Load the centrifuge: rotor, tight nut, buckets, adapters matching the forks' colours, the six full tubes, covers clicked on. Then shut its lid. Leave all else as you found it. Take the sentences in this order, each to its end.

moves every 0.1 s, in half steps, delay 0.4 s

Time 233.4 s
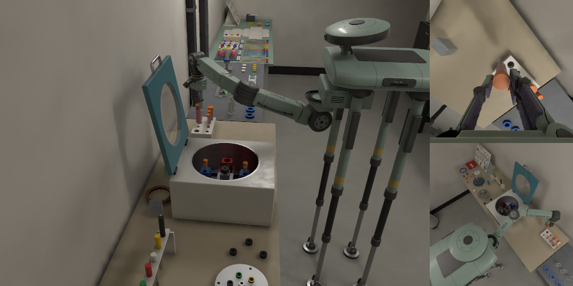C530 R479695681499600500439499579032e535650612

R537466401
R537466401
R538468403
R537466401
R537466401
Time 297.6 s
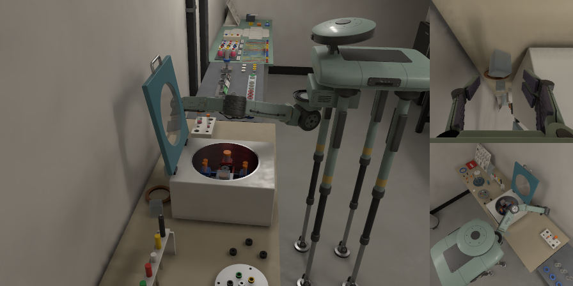C530 R449727615491571430599500487082e521661600

R492536463
R494532466
R495528473
R497518483
hold
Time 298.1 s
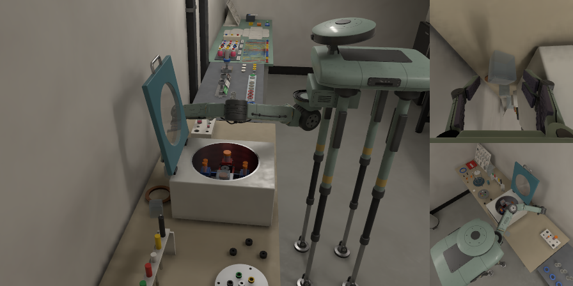C530 R448737605487570430598500481082e522664594

R500500500
R500500500500500500460
R500500500500500500460
R500500500500500500460
R500500500500500500460
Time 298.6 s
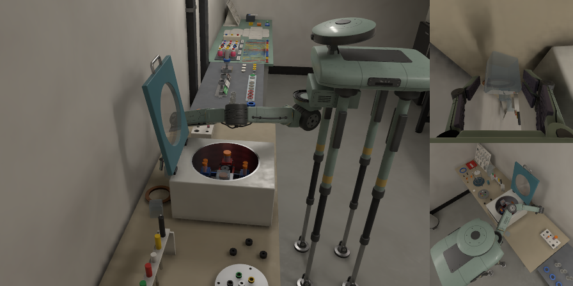C530 R447742601486571430598500481082e522666593

R500500500500500500461
hold
hold
hold
hold
